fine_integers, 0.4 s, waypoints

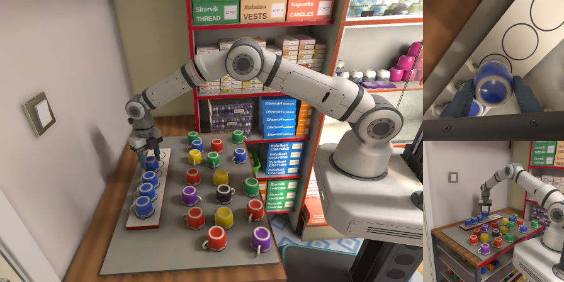R 766 25 895, 0 0 -100, -50 -87 0, 53. Base. Camera 366 706 1441, 20 -83 -53, -98 -21 -4
76616,2548,89466,-30348,8115,-1,5344,0,0,0

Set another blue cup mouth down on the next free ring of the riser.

76515,2308,88042,-30339,8146,0,4388,-10,0,0
